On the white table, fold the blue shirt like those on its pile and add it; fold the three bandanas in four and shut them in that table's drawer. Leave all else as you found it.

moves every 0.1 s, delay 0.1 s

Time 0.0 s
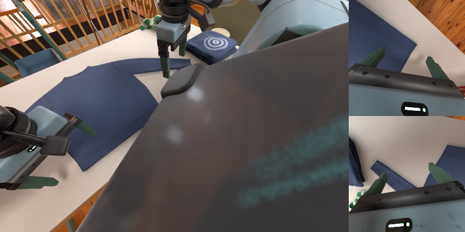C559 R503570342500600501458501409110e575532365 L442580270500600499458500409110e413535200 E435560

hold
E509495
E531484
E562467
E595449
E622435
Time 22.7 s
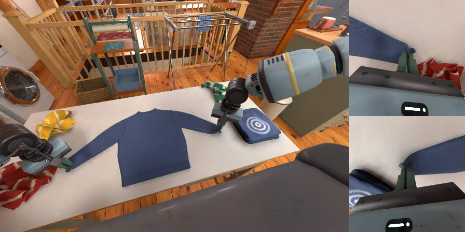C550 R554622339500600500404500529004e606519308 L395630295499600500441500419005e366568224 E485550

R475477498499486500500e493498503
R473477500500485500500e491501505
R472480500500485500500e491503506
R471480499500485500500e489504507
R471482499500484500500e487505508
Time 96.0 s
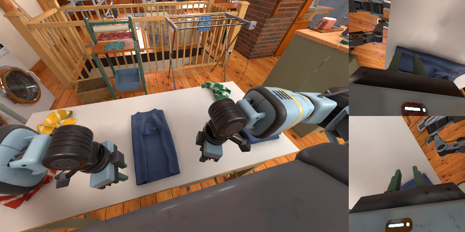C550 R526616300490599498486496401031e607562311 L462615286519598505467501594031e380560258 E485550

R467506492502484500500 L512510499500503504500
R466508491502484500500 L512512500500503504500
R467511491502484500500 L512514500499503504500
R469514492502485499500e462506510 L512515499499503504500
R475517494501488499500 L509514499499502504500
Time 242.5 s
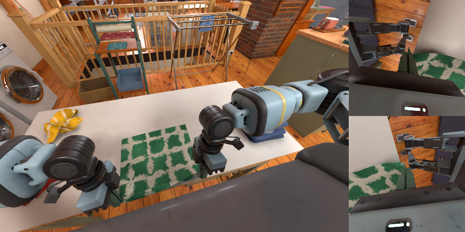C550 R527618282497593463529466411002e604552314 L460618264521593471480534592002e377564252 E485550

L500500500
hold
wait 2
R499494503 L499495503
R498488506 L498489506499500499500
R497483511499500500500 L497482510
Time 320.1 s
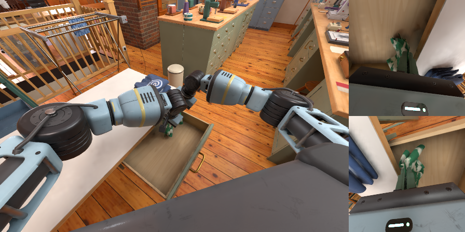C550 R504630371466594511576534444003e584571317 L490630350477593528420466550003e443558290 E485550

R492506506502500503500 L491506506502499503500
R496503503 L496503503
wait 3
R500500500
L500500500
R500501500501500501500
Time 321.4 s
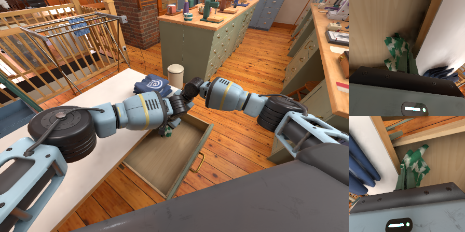C550 R501636373457588518571546446003e585576315 L487634352467588534424454546003e446560290 E485550

R501509499504501505500 L502505499504499505500
R508507495501500501500e510500497 L507503496501500501500
R512505491499500498500 L512503492499500498500
R515503491498500497500 L514503490498500497500
R515504490497499497500 L515504489497500497500
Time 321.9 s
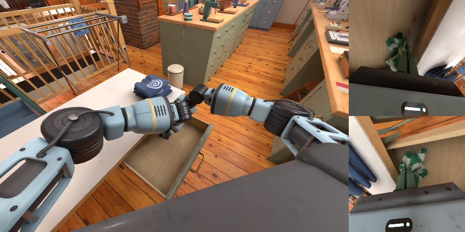C550 R505639370455587520569549447003e590577313 L491636350465587535425452545003e450561289 E485550

R514504490497499497500 L515504490498501497500
R514505490498500496500 L514505490498501496500
R514505490498500496500 L514505491497500496500
R514504491497499496500 L514505491497500496500
R514505491496499496500 L514506490497501496500
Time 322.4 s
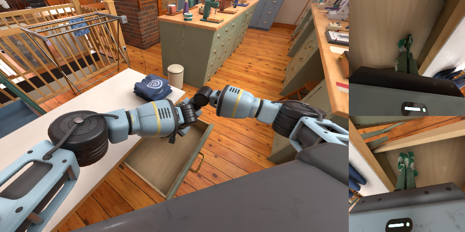C550 R514642365461591515573540445003e596577311 L500639344472591531422460548003e453563289 E485550

R513505491497500496500 L513506491497501495500
R513506491497500495500 L513507491497500495500
R513507492497499495500 L512509492497500495500
R512508492496499495500 L512511492497501495500
R512509492496499495500 L512510492497501495500
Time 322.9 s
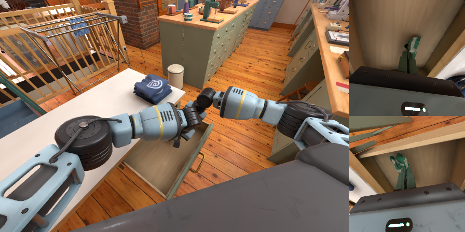C550 R520645360468594510577532444003e599576311 L506643339480594526419469551003e453566288 E485550

R511509492497499495500 L512510492496501495500
R511509492497499495500 L512511492496501496500
R511510492497500495500 L511512492497500496500
R511511493497500496500 L511513492498500496500
R510511493497499496500 L510513493498501496500e503506498
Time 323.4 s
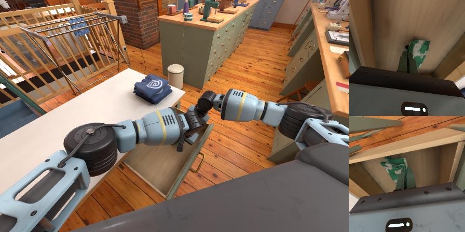C550 R526650356477597504580521443003e599577310 L512649335488597520418479553003e455571286 E485550

R509511493497499496500 L510513493497501495500e503506498
R508512494497499495500 L508513494496500495500
R507512495497499495500 L507513495497500495500
R506510495497500496500 L506511496498501496500
R504507497498500497500 L504508497498501497500
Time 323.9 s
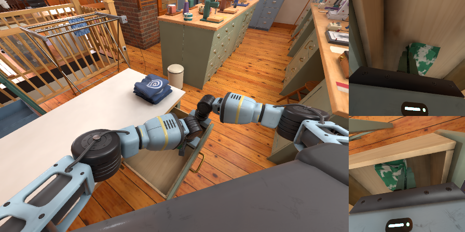C550 R531656353485599498582511444003e599578310 L517656331497599515417489555003e457575285 E485550

R502503499
hold
hold
hold
L500500500e499507497
Le499513494
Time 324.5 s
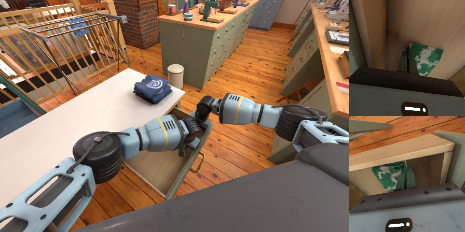C550 R532657352487599497582509443003e598579310 L518657331499599514417491555003e457578283 E485550

L500500500e499515493
Le500514493
R501501499 L501501500e501512494
R502503499 L502503500
R503505499 L503505498
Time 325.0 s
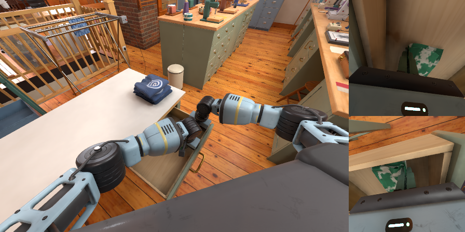C550 R532658352487599497582509443003e598579310 L518658331499599514417491555003e457584280 E485550

R503505499 L504505498
R503504498 L503504498500499500500
hold
hold
R503502498500501501517 L505502498501500501517
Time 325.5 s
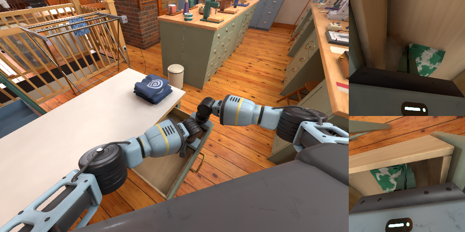C550 R533659351487599496582508444003e598579309 L518659330499599513417492555003e458585280 E485550

R505502497 L506502497
R509503495499501500500 L508502495
R512503493 L508502495501499501500
R512503494499501500500e509497497 L508502495
Re508497498
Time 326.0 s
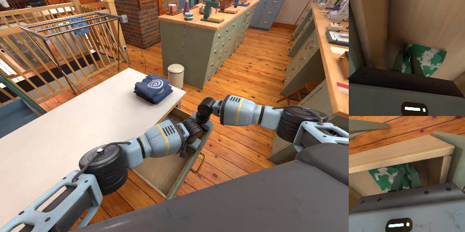C550 R534660350489599494583506445020e599579309 L520660330501599512417494556020e459585279 E485550

hold
hold
R507500498 L503499498
R503497501 L500496500
R501492502 L498491501
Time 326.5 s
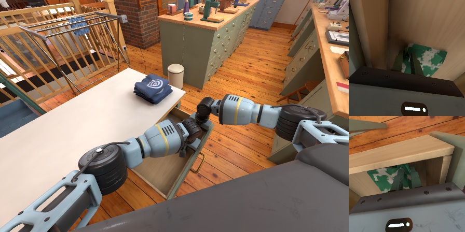C550 R533660350490599493583505444020e597578310 L519659330500599512417493556020e458585279 E485550

R501485502 L498486502
R499480501 L498481501
R498479501 L498479501
R498476500 L499476501
R500474500 L499474500
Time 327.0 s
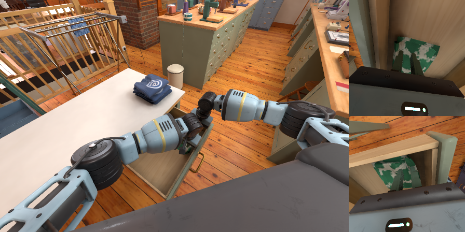C550 R533651351488599495582507443020e600575310 L518650331499599514417492555020e455582282 E485550

R501476500 L500476500
R500482500 L500482500
R499491500 L500491500
R500497500 L500497500
hold
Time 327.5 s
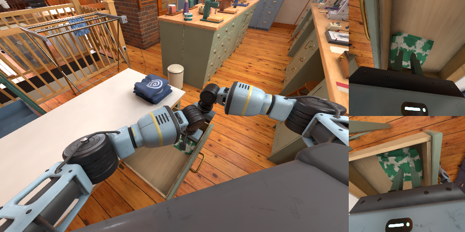C550 R533641351488599495582507443020e602571311 L518641331499599514417491555020e452578284 E485550

hold
R500493502 L498492499499500499500e495494503
R500484504499501499500 L496483497
R500475505499502498500 L492474495499498498500
R500471504498502497500e497484506 L490467494498498497500
R500468503498502497500 L487465494497498497500
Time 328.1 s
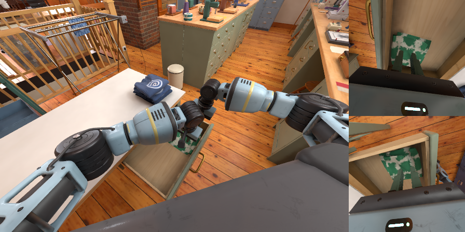C550 R533633353489599494581505441020e602567313 L515632329501599512416494554020e446574286 E485550

R500469502498502497500 L485466494497498497500
R501471500499503497500 L484468494
R502471498500505498500 L483469494499500499500
R504472493501508500500 L481469495499502501500
R508472488502511501500 L478468496499504503500e482481503
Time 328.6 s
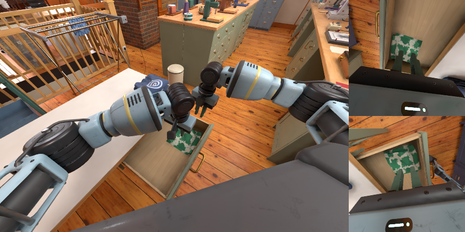C550 R534616353493600493576501435020e603560314 L507614326505599509415500553020e434568287 E485550

R511472482503512501500 L475468498499505503500e480479502
R513473478503512501500 L473470498499505503500e479480500
R513475476503512501500 L471472498500505503500e476474499
R512478476503513501500 L470475497500505503500e475474498
R509481477503513501500 L470480496499505503500e476478496
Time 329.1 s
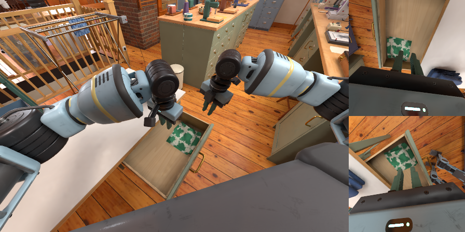C550 R540602342490599502559507420020e616554307 L492597325500600509420495560020e422555287 E485550

R505485480502513501500 L471484494499505503500e476477494
R502488484501514502500 L472487493500504504500e477480493
R500491485499515503500 L472490490500504504500e476481491
R499492485499515504500 L472492488500503504500e475480489
R498492486499515504500 L471492487501503504500e477485488
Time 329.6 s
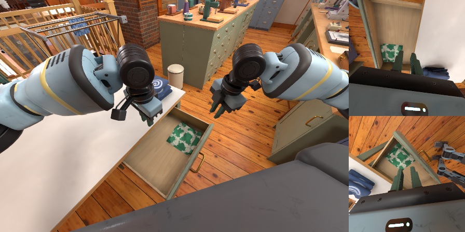C550 R542594332487599508535512407020e622551302 L476589320495599509426490567020e408544283 E485550

R497494486498516503500 L471494485501503504500e476493487
R496496487498515503500 L471496485500503504500e476496486
R496498490499512503500 L476498487500503503500e481497488
R497498493500509502500 L484498490500502502500e486492490
R499500496499505501500 L492500494e494493495
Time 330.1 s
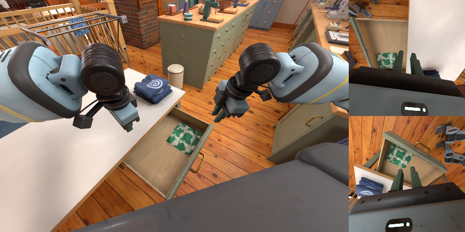C550 R540592326483598510509512401020e623551301 L462587313489599511431484571020e397540276 E485550

L498500498500500501500
L500501500
hold
hold
hold
